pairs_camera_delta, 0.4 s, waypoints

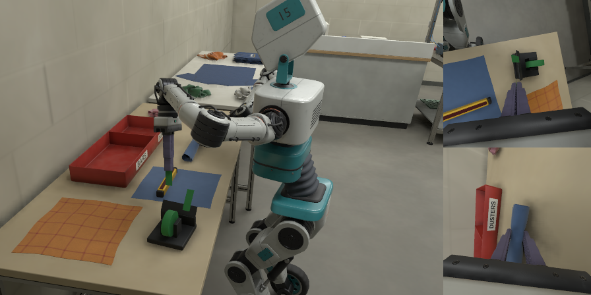R -113 -40 1838, -84 43 34, 53 80 28, 31. L -174 65 1236, 0 99 11, -25 10 -96, 2. Base. Camera 770, 5 -91 -42

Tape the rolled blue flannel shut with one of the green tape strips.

R: position x=+0 y=+0 z=-1 rotation rx=-0.1 ry=-0.3 rz=+0.1 grip=-6 | L: position x=-9 y=-33 z=+63 rotation rx=+4.5 ry=+14.8 rz=+4.3 grip=+2 | base forward=+0 left=+0 turn_left=+0.0
